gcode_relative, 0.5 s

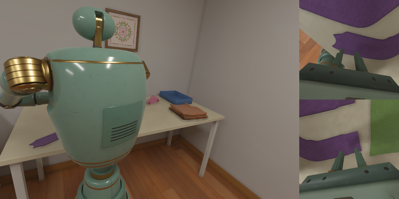R 497 -191 60, 0 0 -100, 97 -26 0, 33. L 274 0 62, 1 0 -100, 34 -94 1, 33. Base. Camera -566 321 564, 64 -70 -31, -71 -70 11

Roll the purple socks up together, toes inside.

T1 G91 G1 X8.2 Y3.0 Z-39.5
T2 G91 G1 X1.7 Y9.0 Z-41.1 A0.2 B0.2 C0.3 S33.5
